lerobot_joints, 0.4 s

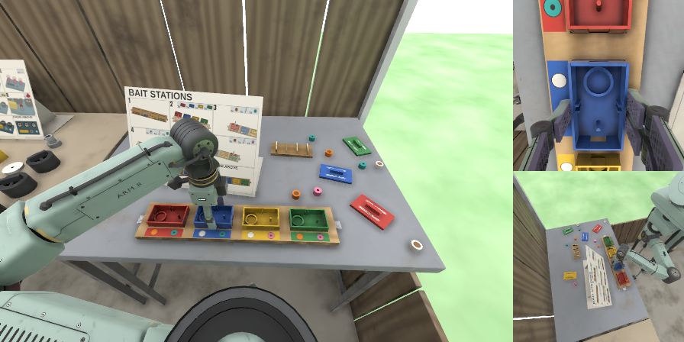R joints -76 94 77 135 -102 -97 42, 555 47 47, 0 0 -100, 98 -21 0, 57. Torso joints 613. Base. Camera 235 -14 524, 69 -12 -72, -17 -98 0
{"j1.pos": -75.9, "j2.pos": 93.7, "j3.pos": 76.6, "j4.pos": 134.9, "j5.pos": -102.1, "j6.pos": -96.6, "j7.pos": 42.0, "grip.pos": 48, "t1.pos": 612.7, "forward.pos": 0.0, "left.pos": 0.0, "turn_left.pos": 0.0}

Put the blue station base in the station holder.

{"j1.pos": -75.9, "j2.pos": 93.2, "j3.pos": 77.5, "j4.pos": 135.1, "j5.pos": -101.1, "j6.pos": -96.3, "j7.pos": 41.9, "grip.pos": 57, "t1.pos": 612.7, "forward.pos": 0.2, "left.pos": 0.1, "turn_left.pos": 0.0}
